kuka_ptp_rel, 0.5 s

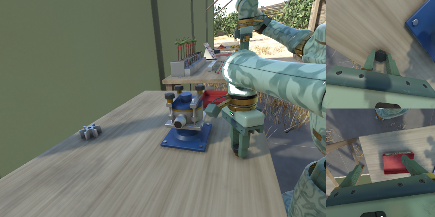R joints 147 58 -93 123 -103 130 -159, 399 -244 214, 0 0 -100, 0 100 0, 110. L joints 109 62 -90 123 -124 110 51, 461 261 23, -1 -1 -100, 42 -91 1, 29. Torso joints 166. Base. Camera 517 686 309, 30 -88 -36, -95 -28 -11

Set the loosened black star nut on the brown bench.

L: PTP_REL {A1 -0.08, A2 0.03, A3 -0.06, A4 0.19, A5 -0.13, A6 -0.14, A7 -0.17}
L: GRIP(43.7)
